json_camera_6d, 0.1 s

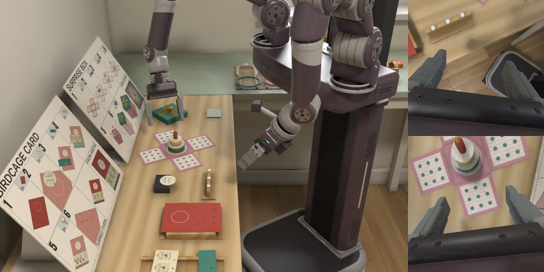R -124 -52 1494, 15 99 6, -96 16 -23, 94. L 134 54 1235, -48 55 68, 59 -37 72, 94. Base. Camera 1592, -3 -85 -52
{"right": {"position": [-0.124, -0.052, 1.494], "rotation": [0.234, 0.022, -0.972, -0.961, 0.160, -0.228], "gripper": 0.094}, "left": {"position": [0.134, 0.054, 1.235], "rotation": [-0.651, -0.746, 0.142, 0.586, -0.375, 0.718], "gripper": 0.094}, "base": [0.000, 0.000, 0.000]}

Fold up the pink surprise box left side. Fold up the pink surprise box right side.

{"right": {"position": [-0.135, -0.050, 1.512], "rotation": [0.325, 0.040, -0.945, -0.926, 0.217, -0.309], "gripper": 0.094}, "left": {"position": [0.085, 0.048, 1.266], "rotation": [-0.596, -0.772, 0.223, 0.682, -0.339, 0.649], "gripper": 0.094}, "base": [0.000, 0.000, 0.000]}
